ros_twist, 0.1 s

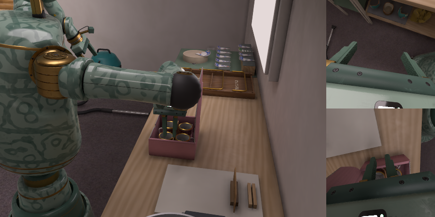R 429 -185 137, -8 -12 -99, -79 61 -1, 22. L 343 442 227, 52 2 -85, -43 -85 -28, 110. Base. Camera -33 -1029 726, 41 79 -46, 89 -46 0

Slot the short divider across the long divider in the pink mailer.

right_twist: {linear: {x: -0.130, y: -0.210, z: -0.005}, angular: {x: -0.10, y: 0.05, z: -0.04}}
right_gripper: {position: 0.022}
left_twist: {linear: {x: 0.000, y: 0.000, z: 0.000}, angular: {x: 0.00, y: 0.00, z: 0.00}}
left_gripper: {position: 0.110}
cmd_vel: {linear: {x: 0.000, y: 0.000}, angular: {z: 0.00}}
